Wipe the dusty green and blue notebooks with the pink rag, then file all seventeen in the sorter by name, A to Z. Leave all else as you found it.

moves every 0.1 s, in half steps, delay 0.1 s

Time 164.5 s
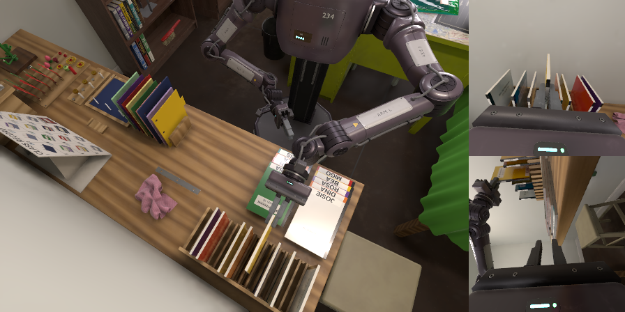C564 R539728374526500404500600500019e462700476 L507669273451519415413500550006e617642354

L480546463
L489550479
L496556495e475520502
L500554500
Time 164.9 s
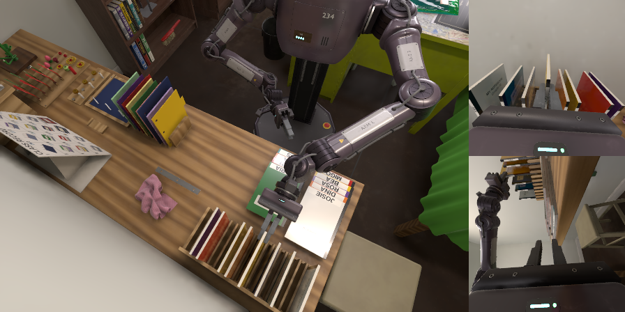C564 R539728374526500404500600500019e462701476 L504681268451519415413500550006e609647354

L500548500500500500510
L500536500502500499504
L503524501
hold
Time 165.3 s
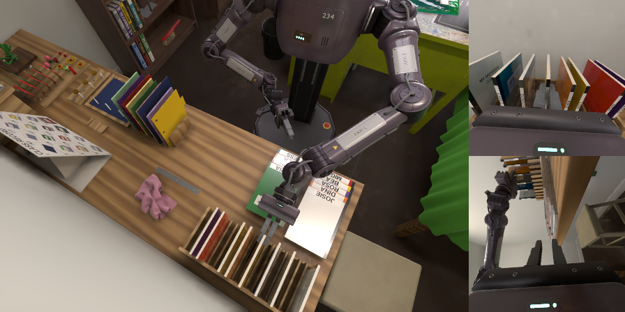C564 R539728374526500404500600500019e462701476 L504689267451520415413499550007e607650355

hold
hold
L501498502
hold
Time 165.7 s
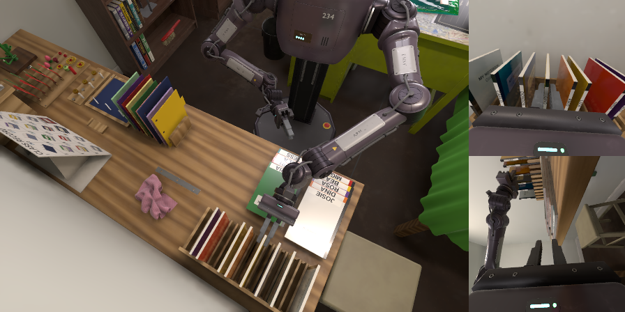C564 R539728374526500404500600500019e462701476 L504690267451520415413500550010e607650355

hold
hold
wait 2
L503498501
hold
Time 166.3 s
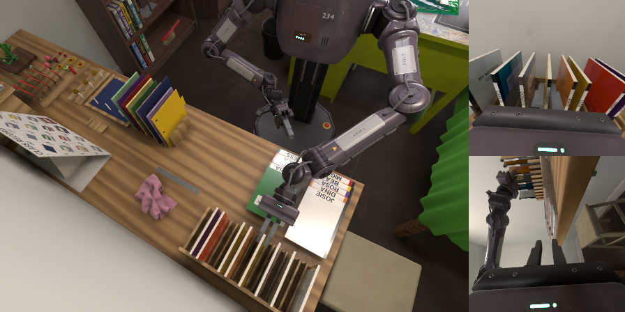C564 R539728374526500404500600500019e462701476 L504690267451520415413500550010e607650355

hold
hold
L512492519
L521488539502502499514
L528490555506504498500
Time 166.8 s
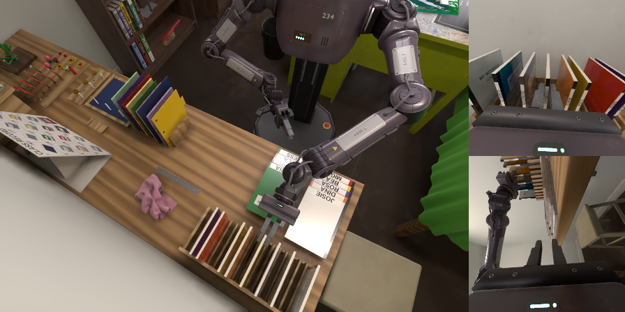C564 R539728374526500404500600500019e462701476 L506689270451520415413500550010e612649354

L528500566512508497500
L519520566521512498500
L511536561528516495500
L505544559532520493500
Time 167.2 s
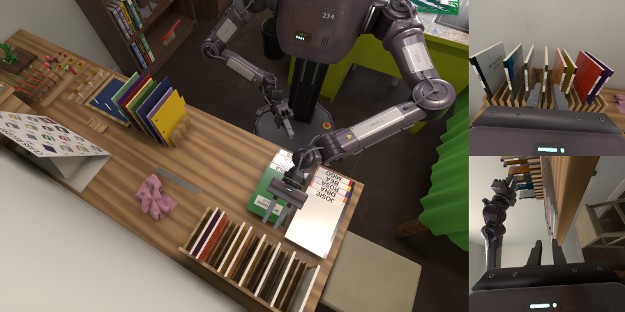C564 R539728374526500404500600500019e462701476 L511692283446531422417495556024e623648355

L505544559533520495500
L506544560531520496500
L507544562531520496500e514494503
L509542561533520495500e510496502
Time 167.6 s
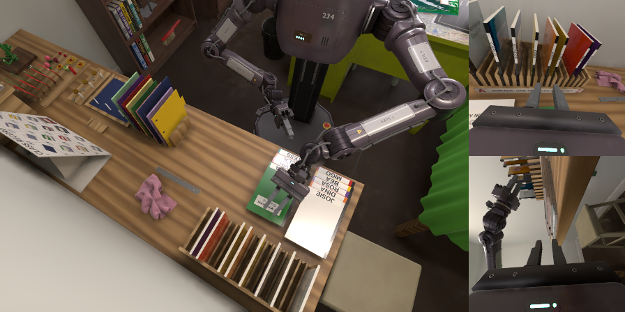C564 R539728374526500404500600500019e462701476 L512702296437550441426484565024e629648355

L509540561532520493500
L509542561532520493500
L508538560530518494500
L508532549524514496500
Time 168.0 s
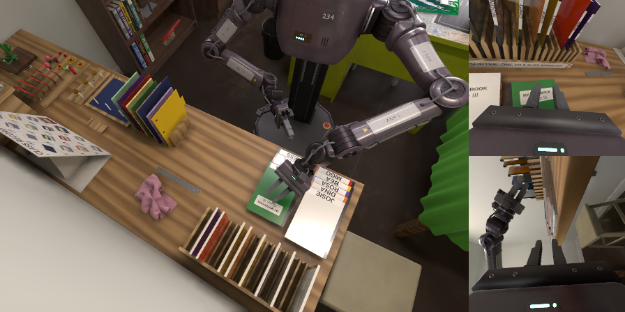C564 R539728374526500404500600500019e462701476 L514711309433565465435471570024e631649356

L504520535518512497500
L503510518
hold
L501498502500500500500
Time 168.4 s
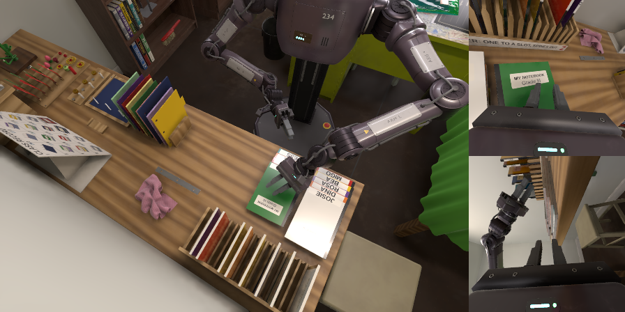C564 R539728374526500404500600500019e462701476 L515715315432569476439464571024e631649356

hold
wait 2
L499498503
hold
hold
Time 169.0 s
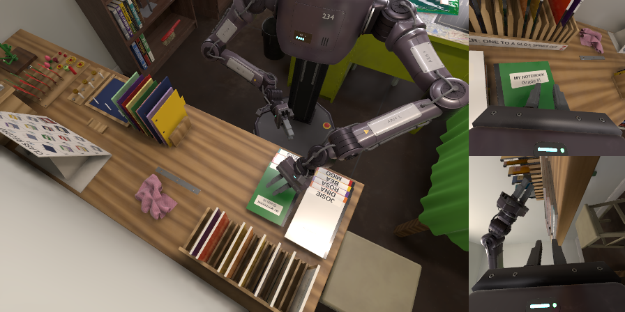C564 R539728374526500404500600500019e462701476 L514715315432569476439464571024e631649356

hold
R502500495 L500530504
R504500485 L498558505
R506500473 L500552504
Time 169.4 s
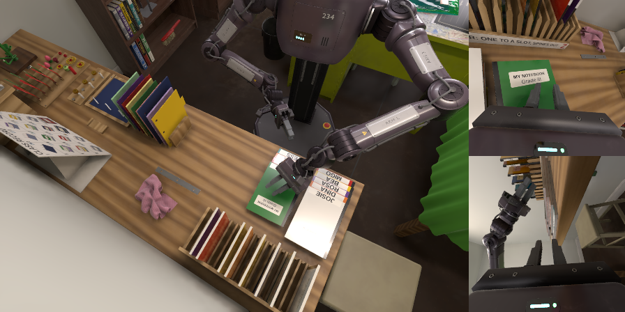C564 R540728372526500404500600500019e462702475 L514722316432570477439464571024e630652356

R507502466 L502524504
R507502471 L508506514
R503500481 L517506530
R503500492 L528506551
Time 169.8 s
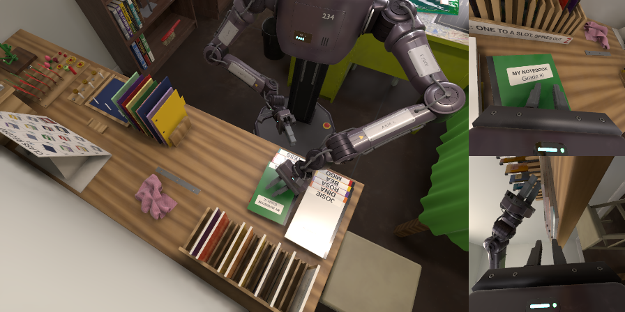C564 R541728366526500404500600500019e464703472 L515724318432569476439464571024e632654357

R502500499 L536506565e540496511
L541506572
L541506572
L541506572
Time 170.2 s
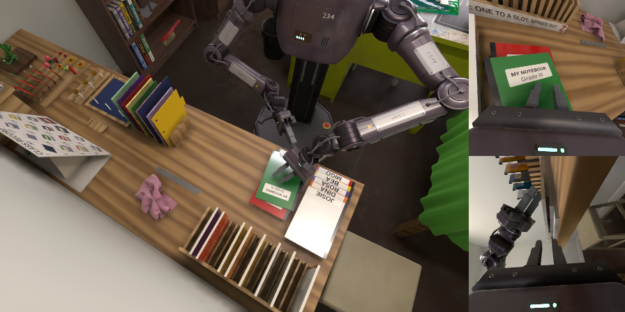C564 R541729365526500404500600500019e465703471 L523724332431569476439465571024e642653360

R500498500500500500480 L541506570504502498500
R501498497 L532506556
R502498495 L521506539
L512506523
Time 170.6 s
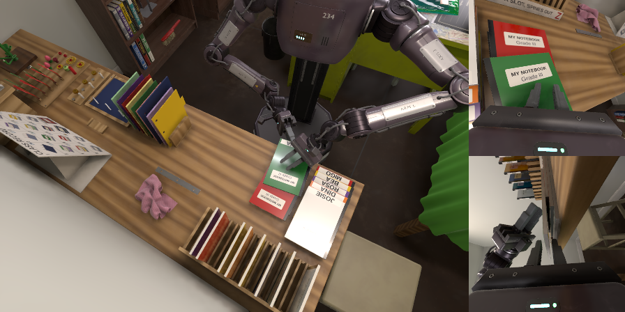C564 R541728365526500404500600500016e465703471 L530724343431569476440464571024e649653363

hold
hold
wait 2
R497482499 L506474504504502500500
R496466500 L510440498509504501500
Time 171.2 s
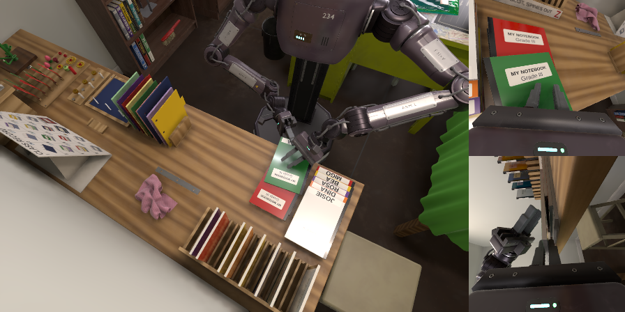C564 R541729365527501404500600501006e464703471 L531724344431569477440464571024e651653365

R492448501495500498500 L516416476519506505500e521462508
R484436504488498497500 L521414463528510510500e519464509
R468434507481496495500 L515410459526512511500e512470508
R454438509473494494500 L502404464521510508500e495472498
